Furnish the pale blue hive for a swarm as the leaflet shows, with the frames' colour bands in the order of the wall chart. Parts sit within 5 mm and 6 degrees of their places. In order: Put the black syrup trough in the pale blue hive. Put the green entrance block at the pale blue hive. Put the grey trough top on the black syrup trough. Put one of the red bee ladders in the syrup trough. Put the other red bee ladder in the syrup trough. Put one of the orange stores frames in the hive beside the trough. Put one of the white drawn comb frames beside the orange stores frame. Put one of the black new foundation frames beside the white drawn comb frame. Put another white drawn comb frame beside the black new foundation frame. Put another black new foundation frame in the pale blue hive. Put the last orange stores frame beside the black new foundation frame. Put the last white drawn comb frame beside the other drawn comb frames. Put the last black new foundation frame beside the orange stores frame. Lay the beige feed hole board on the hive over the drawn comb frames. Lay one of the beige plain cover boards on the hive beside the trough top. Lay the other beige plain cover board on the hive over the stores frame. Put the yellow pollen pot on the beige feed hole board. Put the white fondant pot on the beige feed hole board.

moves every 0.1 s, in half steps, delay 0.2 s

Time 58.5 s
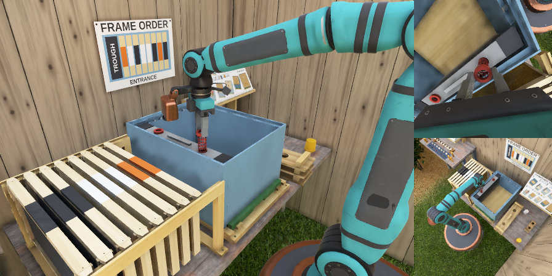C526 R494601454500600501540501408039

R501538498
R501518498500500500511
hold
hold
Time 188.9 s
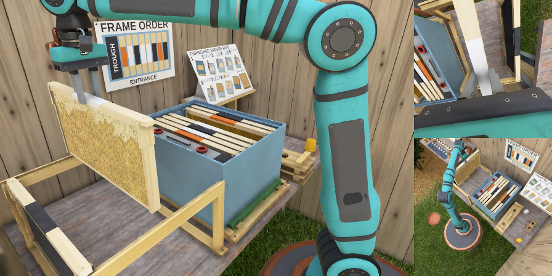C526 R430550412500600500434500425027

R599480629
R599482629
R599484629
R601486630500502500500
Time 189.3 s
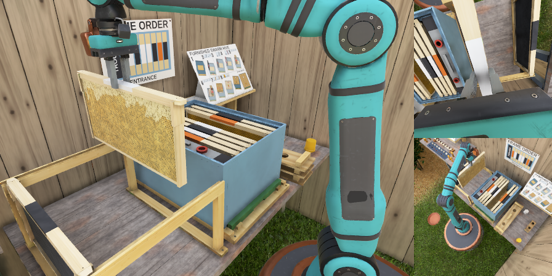C526 R445547432500600500434500425027

R602488628
R601490630
R599492629
R599496629
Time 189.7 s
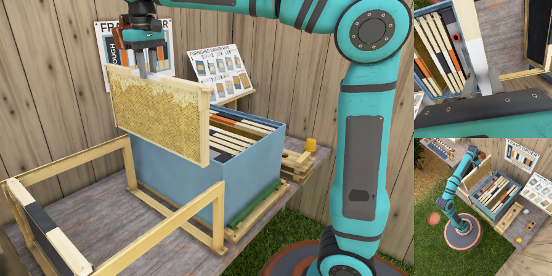C526 R460546452500600500434500425027

R600498627
R602502628
R601502630
R599502629
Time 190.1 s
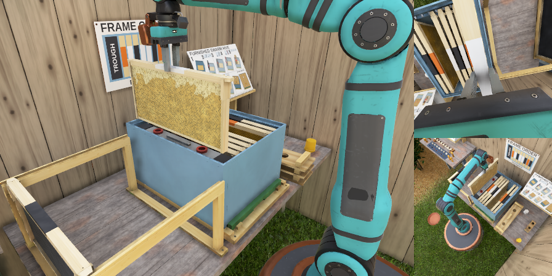C526 R475545471500600500434500425027

R599502629
R599504629502500501500
R598504626
R589508614500500500500
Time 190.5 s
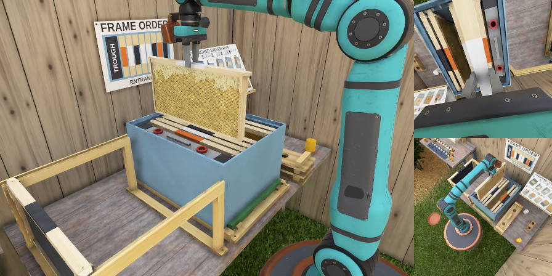C526 R490546491500600500434500425027

R576508597
R553510568
R535508543
R520506521
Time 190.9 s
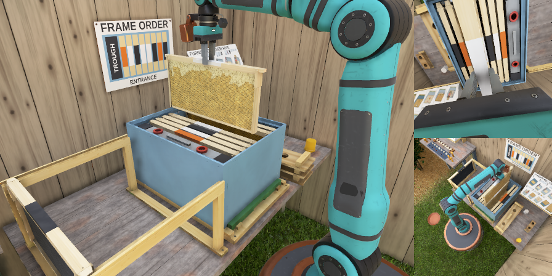C526 R503548509500600500434499425026

hold
R505500503
hold
hold
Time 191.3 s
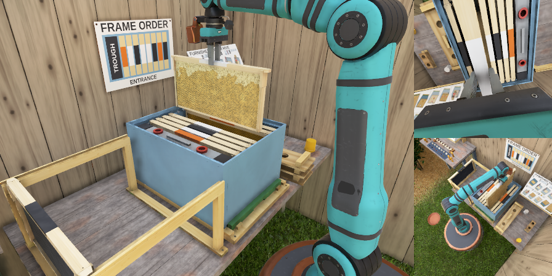C526 R506549513500600500434500425026

hold
R499494497
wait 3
R500494496
R500494493
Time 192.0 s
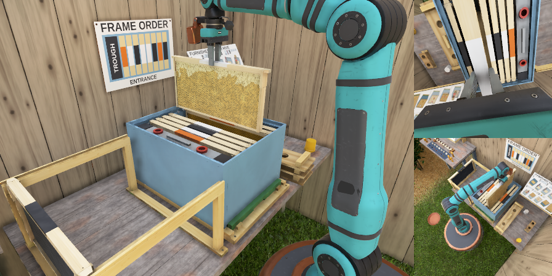C526 R506550513500600500434500425026

hold
hold
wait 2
R499514497
R499538497
